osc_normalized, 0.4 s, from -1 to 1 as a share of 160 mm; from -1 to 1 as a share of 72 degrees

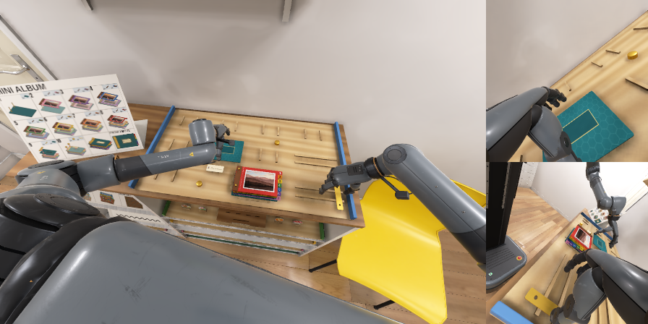R 480 -195 56, 0 0 -100, -18 98 0, 47, tips 17 3 123, 27 90 124, 6 43 75, -13 40 66. L 551 260 45, 2 -2 -100, -98 -18 -2, 96, tips 17 20 117, 30 -113 119, 6 -115 120, -19 -114 117. Base. Head 19 56. Camera 117 22 645, 53 18 -83, 32 -95 0

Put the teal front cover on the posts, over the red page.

[0.000, 0.000, 0.000, 0.000, 0.000, 0.000, 0.03, 0.000, 0.000, 0.000, 0.000, 0.000, 0.000, 0.000, 0.000, 0.000, 0.000, 0.000, 0.000, 0.001, 0.000, -0.070, 0.000, 0.000, 0.000, -1.00, 0.000, 0.000, 0.000, 0.000, 0.000, 0.000, 0.000, 0.000, 0.000, 0.000, 0.000, 0.000, 0.000, 0.000, 0.000, 0.000, 0.000]
